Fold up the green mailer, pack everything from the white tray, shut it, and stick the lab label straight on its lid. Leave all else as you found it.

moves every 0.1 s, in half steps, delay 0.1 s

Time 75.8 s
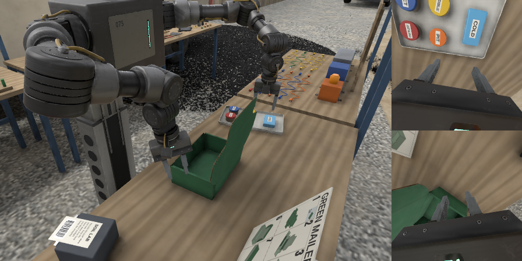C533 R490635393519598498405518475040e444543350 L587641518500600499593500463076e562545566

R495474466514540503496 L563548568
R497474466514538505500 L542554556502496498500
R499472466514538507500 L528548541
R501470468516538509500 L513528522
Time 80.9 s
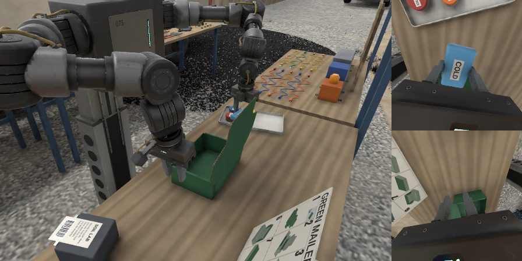C533 R490619375509598516414500550030e428537344 L553641492500600500572500430057e564546546

L434498400500526500500e486498386
L440498396500526500500e478502385
L446498394500526500500e472500385
L450500392500526500500
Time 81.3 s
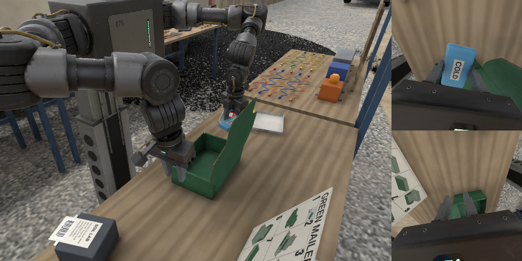C533 R490619375509598517414500550030e428537344 L540641473500600500558500419057e561546524

L454504396498524500500
L461522409498522500500
L472546433498516500500
L483568463
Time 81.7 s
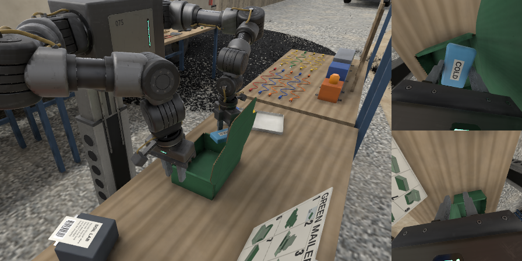C533 R490619375509598516414500550030e428537344 L531642453500600500544500410057e553548503

L493578486
L500582500
L502582504500500500500e488550490
L500570502e488544490
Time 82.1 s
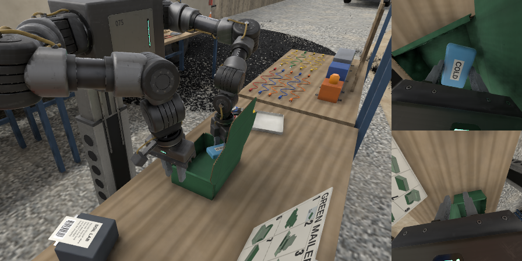C533 R490619375509598516414500550030e428537344 L529659448499600500541500409057e549561497

L500556500
L500542500
L500532502500500498514
L500518502500500498510
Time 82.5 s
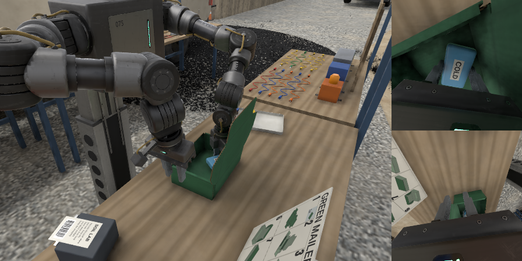C533 R490619375509598517414500550030e428537344 L529669448499600500541500409057e547566496

hold
hold
hold
hold
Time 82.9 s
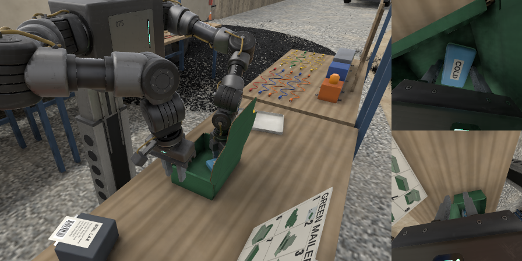C533 R490619375509598517414500550030e428537344 L529671448500600500541500409067e546568496

hold
L500476502
L500448500
L500416500
L500398502
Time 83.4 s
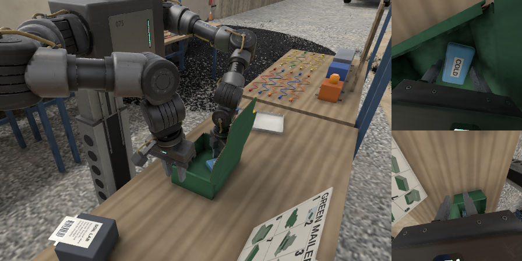C533 R490619375509598517414500550030e428537344 L529667448500600500541500409067e548565496

L504386512500496500500e521418517
L507392526500490502500e525422531
Re500502500 L514426556500478502500e532446555
L519462583500466502504
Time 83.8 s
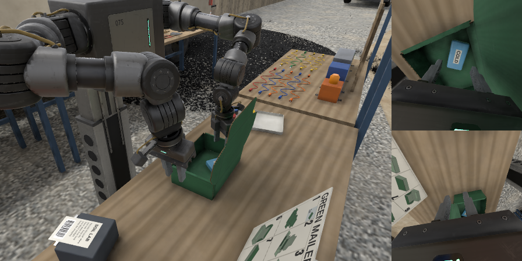C533 R490619375509598517414500550030e428537344 L529646450500600499543499410067e552551500

L524486599500460500500
L526496603502458500508e535496591
L524498603502458500500e529478589
L522498601502458502500e523474589
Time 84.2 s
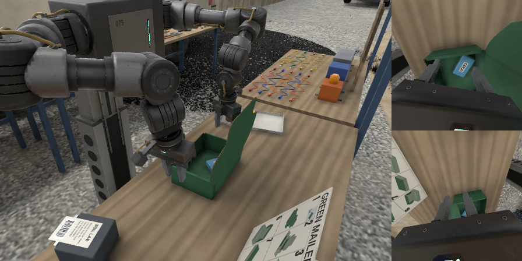C533 R490619375509598517414500550030e428538344 L534641467500600499564499423075e559548517

L520496599500460502500
L522500601500458500500
L522502601500458500500
L522502599502458500500
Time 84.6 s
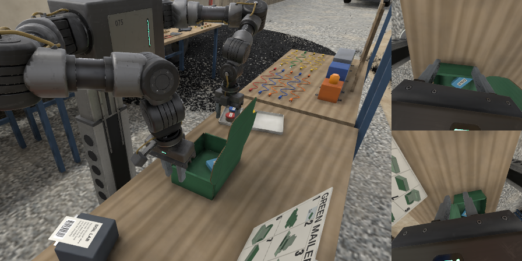C533 R490619375509598517414500550030e428537344 L538641486500600499583500444075e563545535

L518500599502458502500
L518502599500458500500e492498606
L516502597500460500500
L516504599500460500500
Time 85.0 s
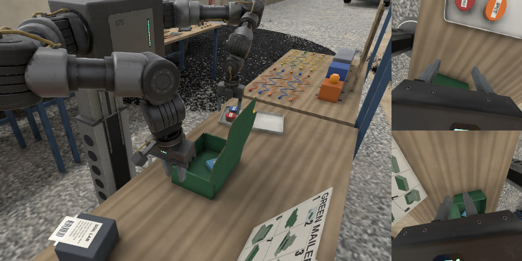C533 R490619375509598517414500550030e428537344 L542641506500600499595500469075e563545556

L518506599500458500500
L520512597500458500500
L523530593502462502500
L527548587502466502500
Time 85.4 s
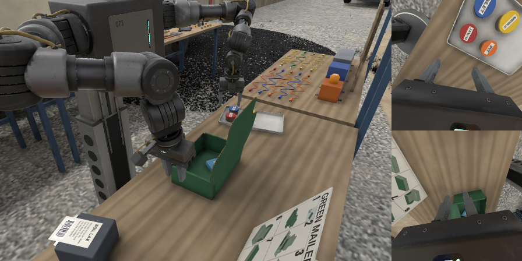C533 R490619375509598517414500550030e428538344 L545642525500600499600500497075e558546578

L529556571502474500500
L524548549500482498500
L515528523
L504512508
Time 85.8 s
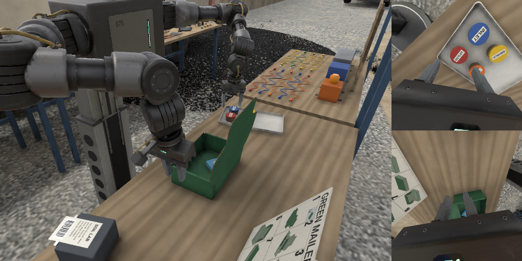C533 R490619375509598516414500550030e428538344 L551653540500600500599500516075e552552592

hold
hold
L500498500
hold
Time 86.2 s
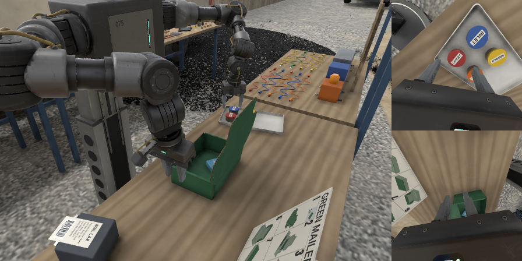C533 R490619375509598517414500550030e428538344 L551653540500600500599500516075e552553592

hold
hold
L500498498
hold
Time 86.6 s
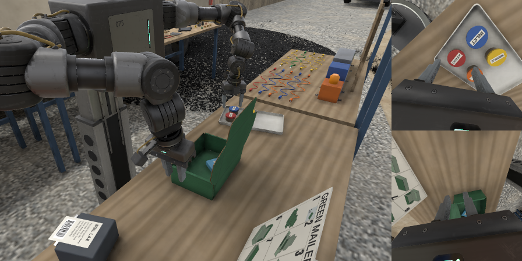C533 R490619375509598516414500550030e428538344 L551653540500600500599500516075e552552593

hold
hold
L500522500
L498544500
L498560500
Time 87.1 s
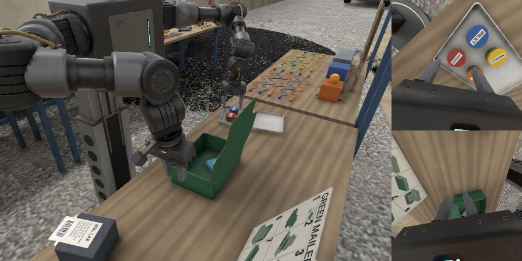C533 R490619375509598516414500550030e428538344 L551655540500600500599500516075e552553592

L500562500
L500554500
L498540500
L498522500
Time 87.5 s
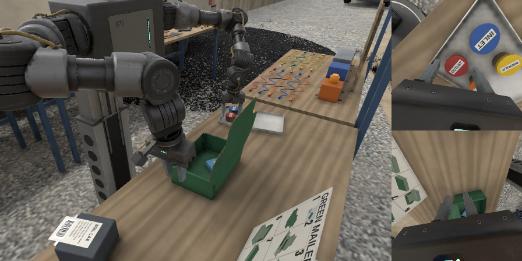C533 R490619375509598516414500550030e428538344 L551667540500600500599500516075e553559589

hold
hold
L500498500500500500466
hold
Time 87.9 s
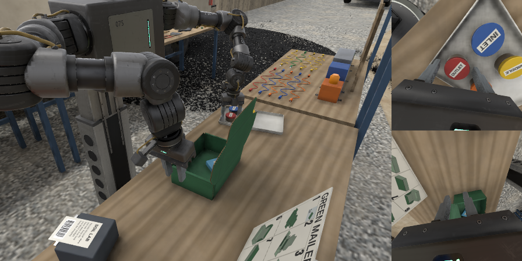C533 R490619375509598516414500550030e428538344 L551668540500600500599500516075e553561589

L500500500
hold
hold
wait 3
L500478500
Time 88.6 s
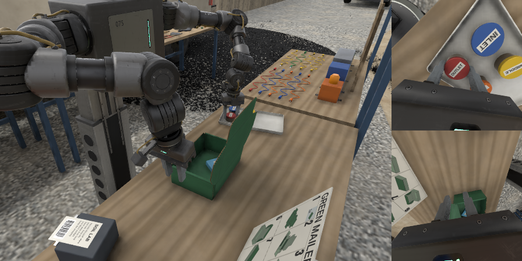C533 R490619375509598516414500550030e428538344 L551668540500600500599500516054e553561589

L500454500
L502420500e497452516
L498402498
L496392488
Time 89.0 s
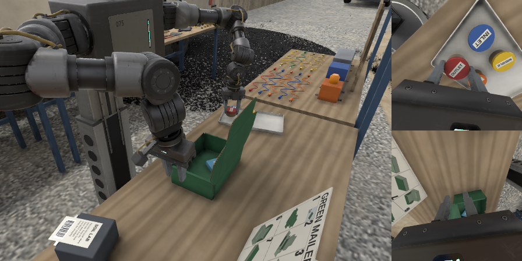C533 R490619375509598516414500550030e428538344 L551658540500600499599500516054e552557591

L491396472
L480420445
L471448417
L464476397e548482382
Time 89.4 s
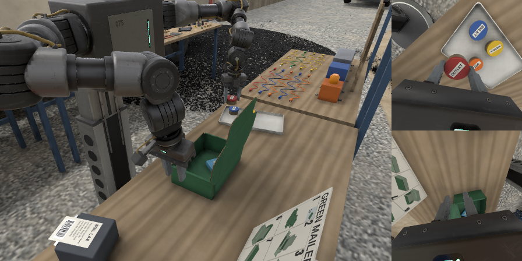C533 R490619375509598516414500550030e428538344 L549640533500600499599500516054e553547590

L462492391e545486374
L460498391500502502500
L460498389
L458500393500502500500
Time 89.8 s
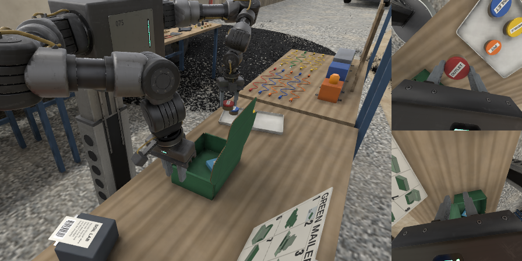C533 R490619375509598517414500550030e428537344 L541638512500600500599500516054e562544566

L458498391
L456498392498502500500e497486366
L456498392e487474366
L456498394e479476371
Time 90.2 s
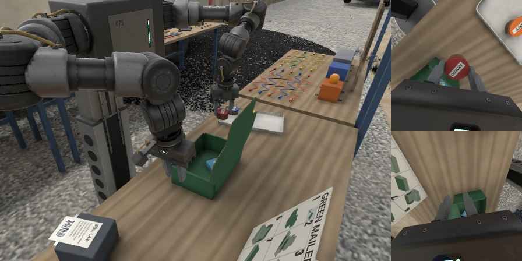C533 R490619375509598516414500550030e428538344 L532638489500600500599500515054e563543534

L454498396500502500500e471496377
L454500396e468508387
L454506400e464512395
L463526417e469526417
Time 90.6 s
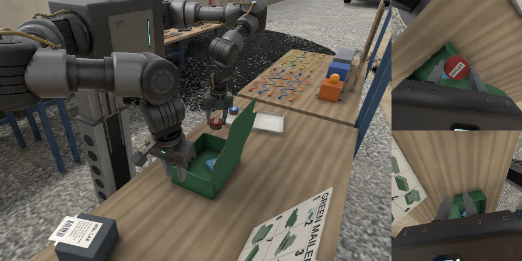C533 R490619375509598516414500550030e428538344 L524638471500600500599500514054e559543516

L474552443e474544439
L487572472e483558465
L496578492e492564488
L500582502e494572500
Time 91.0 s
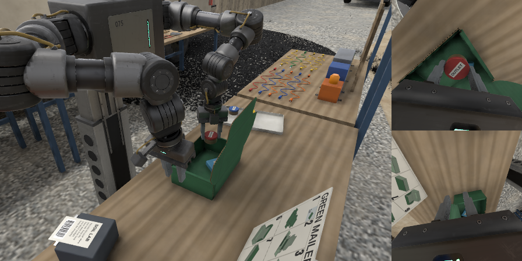C533 R490619375509598517414500550030e428538344 L519649461500600500599500514054e553550503

L500580502e492572502
L500568500
L500552500
L500538500
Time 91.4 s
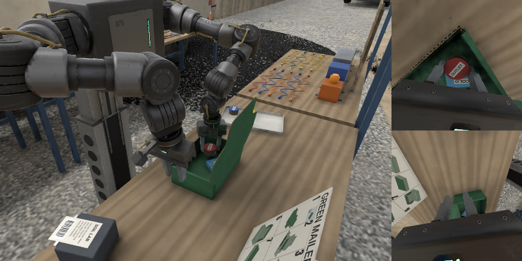C533 R490619375509598516414500550030e428538344 L519663461500600500599500514054e552563503

L500530502500502500514
L500518502500500500508
hold
hold
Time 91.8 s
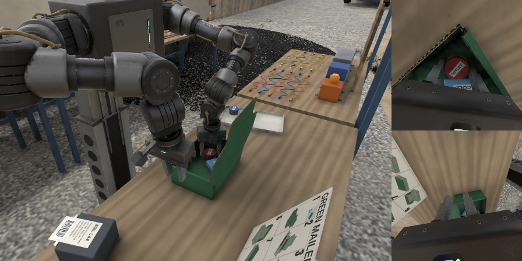C533 R490619375509598516414500550030e428538344 L519668461500600500599500514062e551568503

hold
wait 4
L498502500
hold
hold
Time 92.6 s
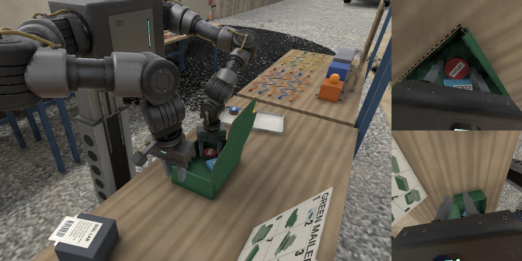C533 R490619375509598517414500550030e428538344 L519668461500600500599500514062e551568503

hold
L500476502
L500448502
L502416500
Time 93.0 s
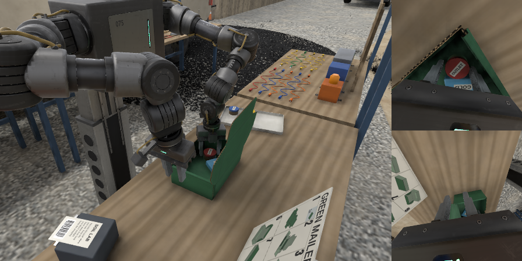C533 R490619375509598517414500550030e428538344 L519666461500600500599500514062e551567503

L502398502500502500500e516420507
L511394516500508500500e519410517
L525404535500514500506
L544438562500524500500
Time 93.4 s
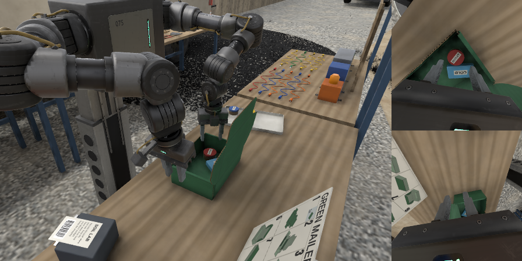C533 R490619375509598517414500550030e428538344 L521647463500600500599500511062e554553505

L561470584500534500513
L570494597502540500500
L574498599500540500500
L572498597500540500500
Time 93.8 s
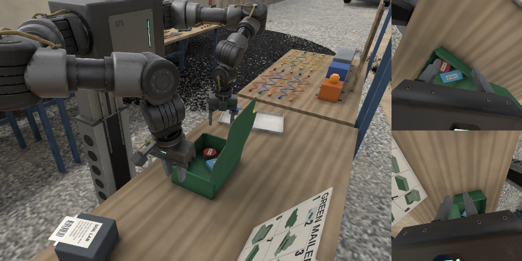C533 R490619375509598517414500550030e428538344 L534641481500600499599500485075e562545527

L572498597500540500500e515484624
L570500595502542500500e506482612
L572502595502542500500
L574502595500542500500
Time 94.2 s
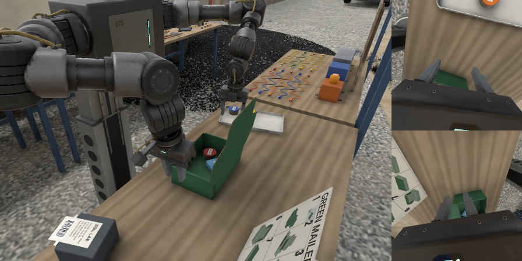C533 R490619375509598517414500550030e428538344 L546641497500600500592500462075e564543545

L572504595500542500500
L572506595500542500500
L569512593500540498500e479498589
L563530588500536498500e481506575
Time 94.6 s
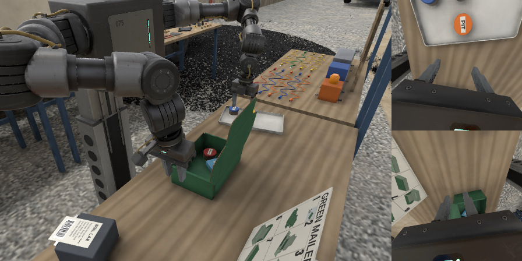C533 R490619375509598516414500550030e428538344 L560642516499600500578500437075e562543566

L555548580500530498500e482528561
L542554564500522500500e486542545
L528550547500514500500e489540530
L515530525
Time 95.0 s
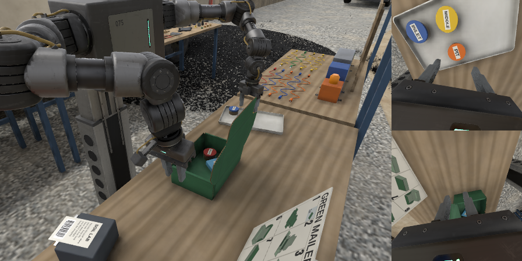C533 R490619375509598516414500550030e428538344 L570651530499600499565500424075e558547579

L504512508
hold
hold
hold
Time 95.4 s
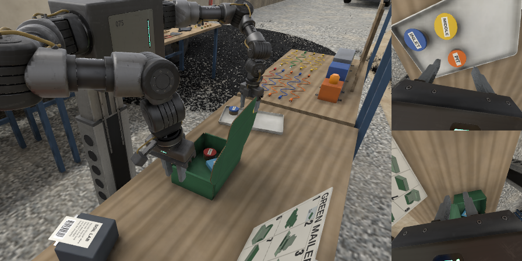C533 R490619375509598517414500550030e428538344 L571653532500600499564500423075e557550581

hold
L500520500
L498542498
L498560498
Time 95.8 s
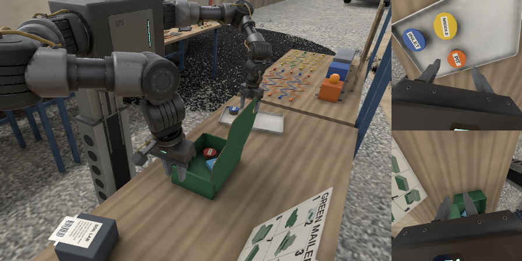C533 R490619375509598516414500550030e428538344 L571656532500600499564500423075e557550581

L500562498
L500554500
L500540500
L500522500
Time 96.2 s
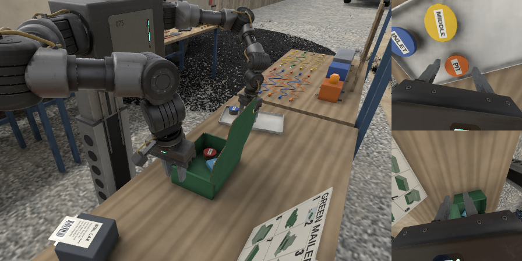C533 R490619375509598516414500550030e428538344 L571668532499600500564500423075e558558577

L500508500
hold
L498500500500500500466
hold
L500500500
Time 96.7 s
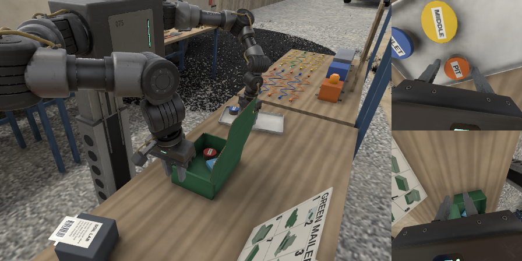C533 R490619375509598516414500550030e428538344 L571669531499600499564500423075e558559577

hold
hold
hold
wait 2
L500474500
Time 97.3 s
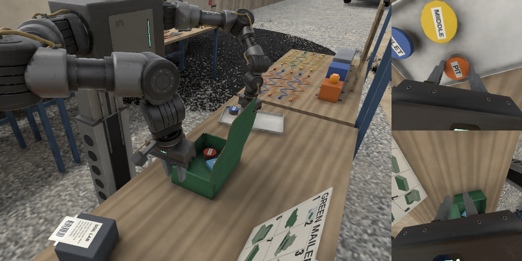C533 R490619375509598516414500550030e428538344 L571669532499600499564500423053e558559577

L500446500
L500412500e497446522
L496396498e499436518
L487386484
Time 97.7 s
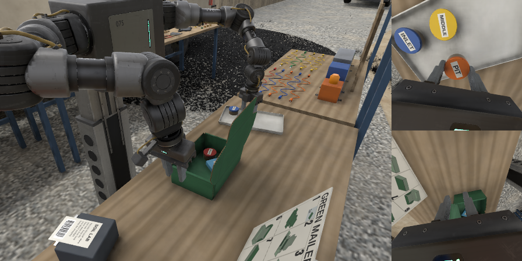C533 R490619375509598517414500550030e428538344 L571657532500600499564499423053e558554579

L477394465
L458424438
L443458414
L432486400
